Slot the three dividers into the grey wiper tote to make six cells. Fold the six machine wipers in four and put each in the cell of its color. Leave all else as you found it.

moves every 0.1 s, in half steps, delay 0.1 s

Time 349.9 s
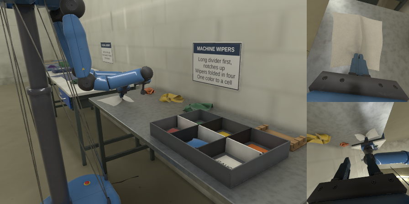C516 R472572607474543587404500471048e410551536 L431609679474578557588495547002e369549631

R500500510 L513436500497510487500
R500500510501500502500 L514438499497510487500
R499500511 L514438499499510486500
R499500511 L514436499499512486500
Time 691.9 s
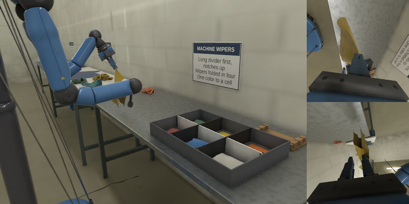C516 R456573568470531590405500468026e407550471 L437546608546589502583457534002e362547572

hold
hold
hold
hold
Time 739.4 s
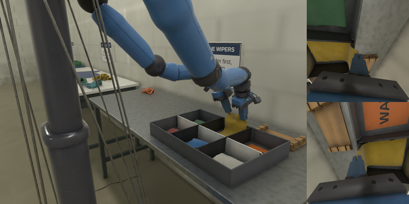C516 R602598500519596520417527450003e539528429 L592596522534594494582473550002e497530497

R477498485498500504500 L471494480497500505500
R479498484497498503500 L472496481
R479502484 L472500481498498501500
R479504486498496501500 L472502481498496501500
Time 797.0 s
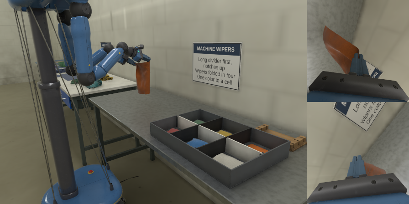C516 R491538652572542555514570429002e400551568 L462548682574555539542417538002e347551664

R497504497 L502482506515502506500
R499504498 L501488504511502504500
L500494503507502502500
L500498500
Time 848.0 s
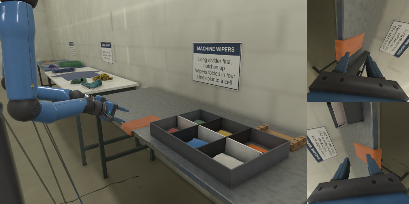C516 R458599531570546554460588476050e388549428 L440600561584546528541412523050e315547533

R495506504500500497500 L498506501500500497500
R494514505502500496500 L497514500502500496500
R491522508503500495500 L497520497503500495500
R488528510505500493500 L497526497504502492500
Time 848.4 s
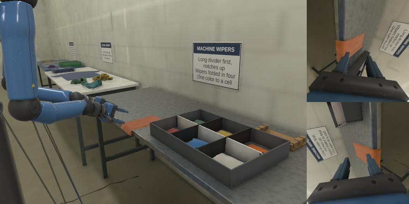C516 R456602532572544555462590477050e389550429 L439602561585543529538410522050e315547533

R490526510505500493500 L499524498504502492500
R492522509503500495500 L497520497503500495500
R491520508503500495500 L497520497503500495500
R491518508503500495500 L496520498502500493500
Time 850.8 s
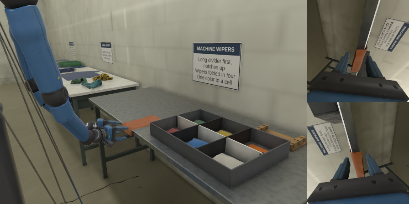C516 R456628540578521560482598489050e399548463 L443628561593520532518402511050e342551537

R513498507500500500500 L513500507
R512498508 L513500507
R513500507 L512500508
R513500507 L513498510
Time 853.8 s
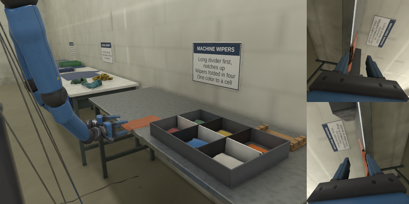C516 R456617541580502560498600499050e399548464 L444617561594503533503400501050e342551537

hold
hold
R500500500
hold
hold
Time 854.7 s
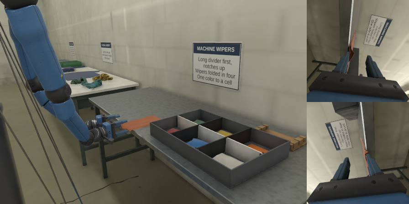C516 R456617541580500560501600500050e401546472 L444616561594500533500400500050e343551537

R500504500
R503504495
R507504492500500500500
R505504491
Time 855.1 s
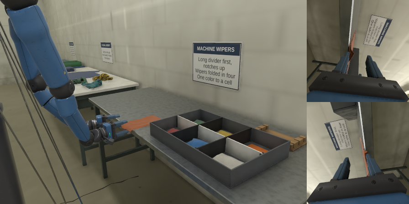C516 R456618541579500561500600500050e402544476 L444616561594500533500400500050e343551537

hold
R502500499500500500500
hold
hold
R497504500498500501500e490512469 L501502502
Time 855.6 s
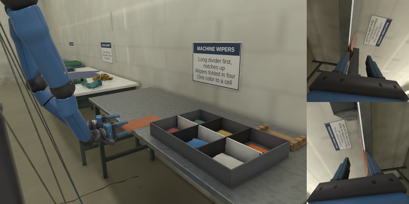C516 R457619540579500561500600500050e402544476 L444616561594500533500400500050e343551537

R495504497497500505500e482522437 L503504503498500501500
R493506495496500508500e481520435 L505506503498500504500
R495508497495500509500e485514450 L507508505498500504500
R496512498493500511500e491508466 L509508505498500504500
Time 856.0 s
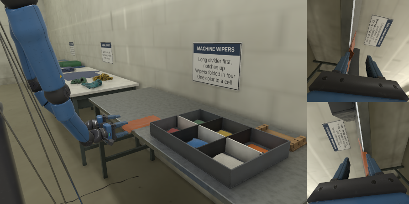C516 R456620540580505560496600497050e399548463 L445618562594502533502400501050e345551537

R498516501493500511500e496504483 L509508505497500505500
R501518502495500509500 L507504505
R503516503496500508500 L505500503
R504514502497500505500 L504498502
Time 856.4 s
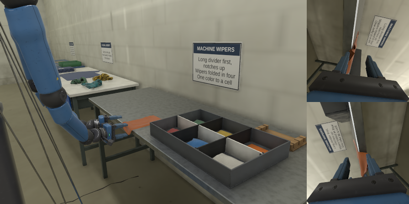C516 R456623540579514560488599493050e398549461 L447619563594505533504400503050e346551537

R504514502497500505500 L504498502
R503512500497500505500
R500510500498500504500 L501500502
L501500502
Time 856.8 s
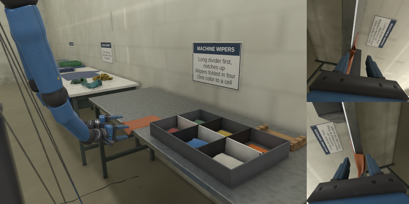C516 R457626540578518560484598490050e399548463 L447619563594505533504400503050e346551537

hold
R500500500
hold
hold
L496500498
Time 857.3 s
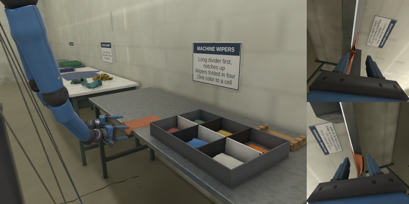C516 R456627540578519560484598490050e399548464 L448619563594505533504400503050e346551538

L493500495
L489502493498500501500
L488502492
L487502490500500503500
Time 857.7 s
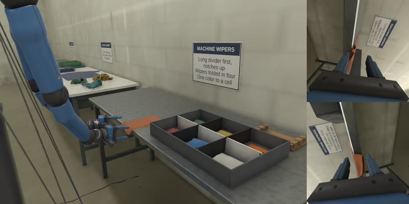C516 R456627540578519560484598490050e399548464 L446619562594506533505400503050e344551537

L487504493
L488510494498500504500
L493514495495500507500
L496516495493500508500
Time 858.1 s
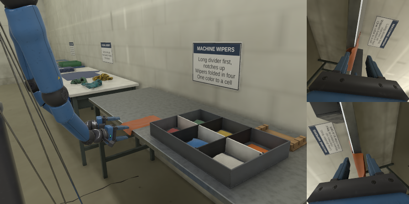C516 R456627540578519560484598490050e399548464 L443621561594509533508400504050e342551537

L499516498496500508500
L501518502496500508500
L503518503495500507500
L503514503495500507500
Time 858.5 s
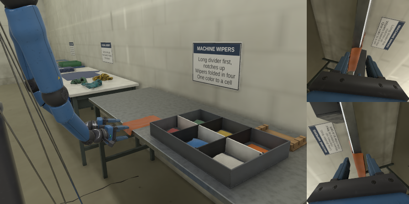C516 R456627540578519560484598490050e399548464 L443625561593516533514401508050e342551537

L503510500497500505500
hold
hold
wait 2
R503500500498500501500 L503500503
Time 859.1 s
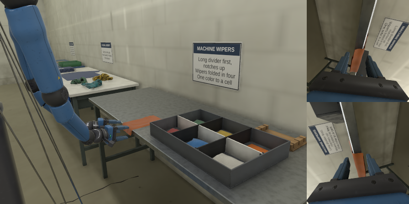C516 R456627540578519560484598490050e399548464 L444626561593519532516402510050e342551537

R505502503 L505502503
R507502505 L509504505498500501500
R509502505498500501500 L511504507
R511502507 L511504507500500503500
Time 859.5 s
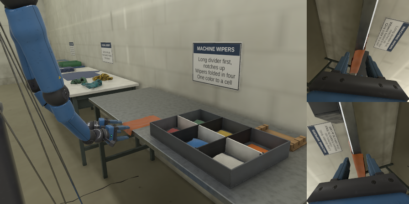C516 R458627541578520559483598489050e400548465 L445627562593519532517402510050e345551537

R511502507500500503500 L511502507
R511502507 L512500508
R511500507 L511500507
R512498506 L511498507
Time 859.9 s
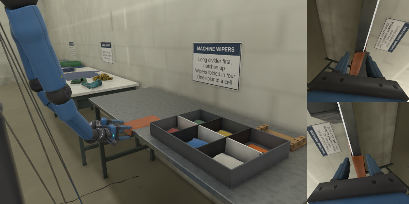C516 R460628542578521559482598489050e401547467 L448627563592520532518402510050e347551538

R511496504 L509496505
R505492503500500497500 L507492502500500497500
R500486500502500496500 L502486499502500496500
R497484500503500495500 L496484498503500495500
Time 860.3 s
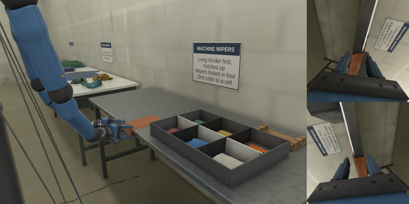C516 R462626543578520560483598490050e402547467 L449626564593519532516402510050e348550538

R495484497503500495500 L495484497503500495500
R496484498505500493500 L495486497503500495500
R496486498505500493500 L496486498503500495500
R497488500 L497488500503500495500
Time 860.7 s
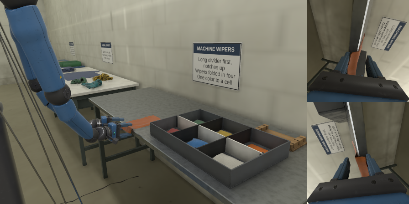C516 R461623543579514560488599493050e401548466 L448623564593514533512401507050e346551537

R499492498500500497500 L499490498502500496500
R499496498
hold
hold
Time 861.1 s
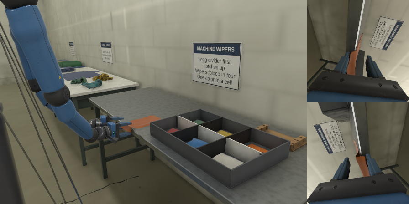C516 R461622543579513560489599493050e401548464 L448621563594512533511401507050e345551537

R496496501503500497500 L500496500502500496500
R491494502505500493500 L497492500503500495500
R493494501505498493500 L499492498503500495500
R496494498503498495500 L499492498
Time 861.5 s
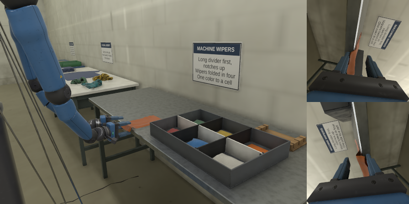C516 R459621543579508561493600496050e401547468 L448620563594509533507400505050e346551537

R499494493502500496500 L500492500502500499500
R500492490503500497500 L497494500502500499500
R500492490503500497500 L499492498
R501490494502500496500 L499492498502500496500
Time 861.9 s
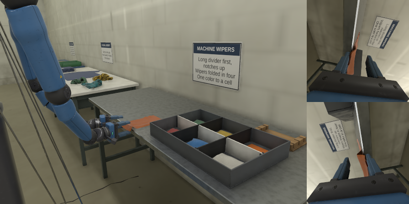C516 R459619541579505561495600498050e401548466 L448619563594507533506400504050e345551537

R498490501 L497492500
R497490505502500499500 L497492500
R497494503502500499500 L499494498502500499500
hold
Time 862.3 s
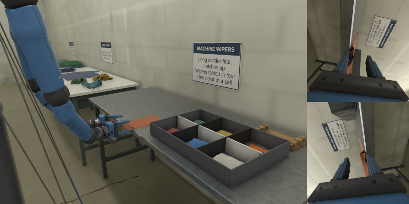C516 R459617542579504561497600498050e400548464 L447617563594505533505400503050e344551537

hold
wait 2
L498500501500500500460
L498500501500500500460
L500500500500500500460
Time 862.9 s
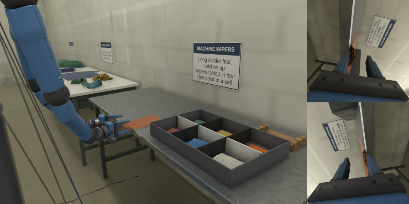C516 R459617542579503561497600499050e400548464 L447617563594505533504400502050e344551537

L500500500500500500460
L500498500500500500467
hold
L500500500
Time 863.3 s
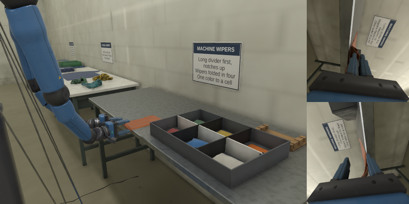C516 R459617542579503561497600499050e400548464 L447617563594505533504400502002e344551537

hold
L500502500
L501506502
L503508500
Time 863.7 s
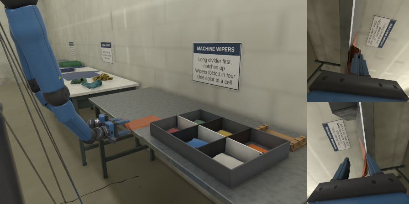C516 R459617542579503561497600499050e400548464 L447618563594505533504400502002e345551537

L503510500
L503510500
L500510500
L500508500
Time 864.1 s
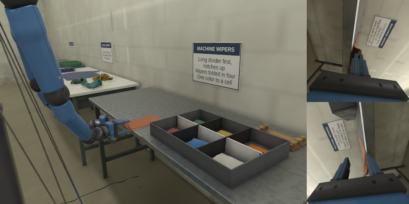C516 R459617542579503561497600499050e400548464 L448620563594505533504400502002e349550538

hold
hold
hold
hold
hold
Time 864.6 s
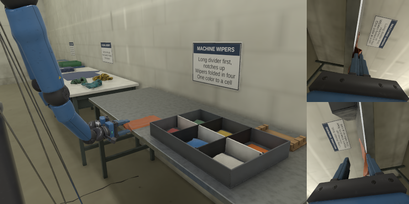C516 R459617542579503561497600499050e400548464 L448621563594505533504400502002e350550538

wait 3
L501498502
hold
L500500500
hold
hold
R496500498 L497500500
R492502496498500501500 L493500498
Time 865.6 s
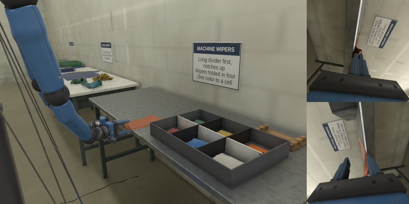C516 R459617542579503561497600499050e400548464 L448621563594505533504400502002e350550538

R489504493497502503500 L491498495
R487504490498502504500 L489498493
R484506490497500505500 L488498494
R484508490495500504500 L487498493
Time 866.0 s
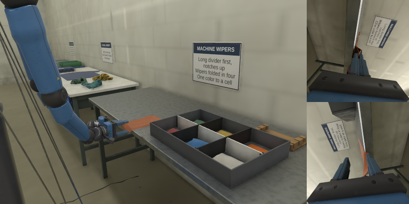C516 R456618540579506560494600497050e398549459 L446620562594505533504400503002e347551537

R487512490497500505500 L487500493
R488514494496500508500 L488498494
R491518495495500507500 L486498496
R491518495495500507500 L485498494
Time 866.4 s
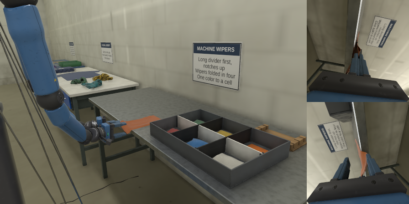C516 R453621538579512560490599494050e397550457 L443620561594505533504400502002e343551537

R492514496496500508500 L488498494
R495510497 L492498496
R499504498498500501500
hold
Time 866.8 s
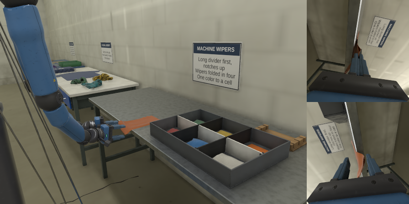C516 R452624537579517560486599491050e396550456 L440620560594505533504400502002e341551537

hold
hold
R500502503
R501502507
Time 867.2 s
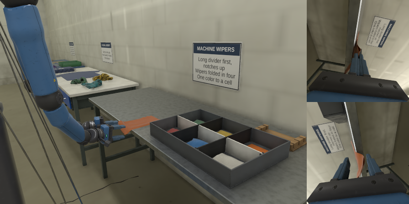C516 R452624537579517560486599491050e396550456 L441620560594505533504400502002e341551537

R503502510
R506504511501500502500
R512502511
R515500509
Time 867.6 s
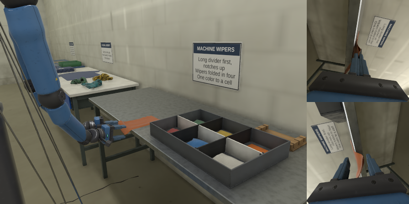C516 R454625540578517560485599492050e398549461 L441620560594505533504400502002e341551537

R513498507
R511494507500500497500
R503488503503500495500
R499484498505500493500
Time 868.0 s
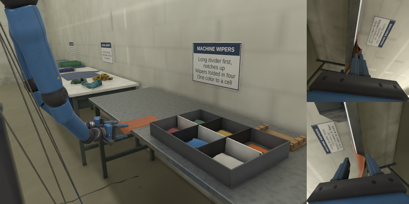C516 R456624541579515560487599493050e399548463 L441620560594505533504400502002e341551537

R496484498504500492500
R497488497
R499494498502500499500
hold
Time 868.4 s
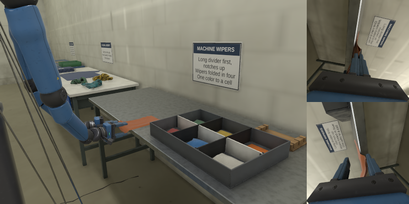C516 R455621541579511560490599494050e398549462 L441620560594505533504400502002e341551537

hold
hold
R500500500500500500460
R500500500500500500460
R500500500500500500460
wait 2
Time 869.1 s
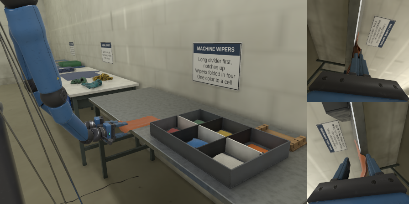C516 R455621541579511560491599495042e398549462 L441620560594505533504400502002e341551537

R500498500500500500465
hold
R499500498
hold
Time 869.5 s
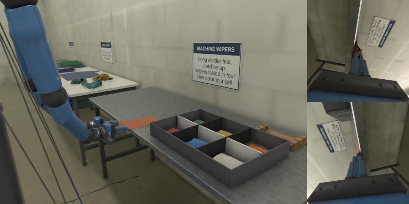C516 R455621541579511560491599495003e398549462 L441620560594505533504400502002e341551537

hold
R500500500
R497504500
R497506500
R497506500
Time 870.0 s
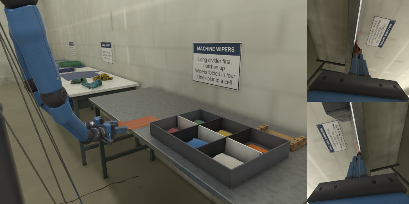C516 R455622541579511560491599495003e399548464 L441620560594505533504400502002e341551537

R497506500
R497506500
R497504500
R499502498
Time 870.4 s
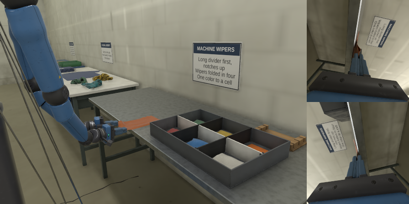C516 R454623541579511560491599495003e399548466 L441620560594505533504400502002e341551537

hold
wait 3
L500500500500500500540
L500500500500500500540
L500500500500500500540
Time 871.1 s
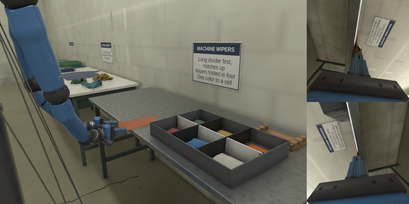C516 R454623541579511560491599495003e399547467 L441620560594505533504400502002e341551537

L500500500500500500540
L500498500500500500538
hold
hold
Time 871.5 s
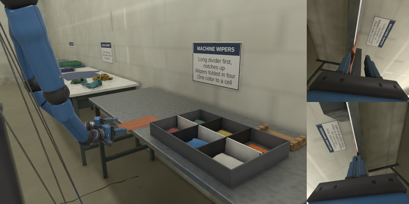C516 R454623541579511560491599495003e399547467 L441620560594505533504400502042e341551537

hold
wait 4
L499502498498500501500
L496504498498500504500
L495508497497500505500
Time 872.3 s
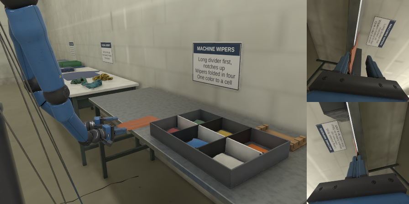C516 R454623541579511560491599495003e399547467 L440620560594506533505400503050e340551537

L495512497493502508500
L495512497493502508500
L495510497496500508500
L496506498
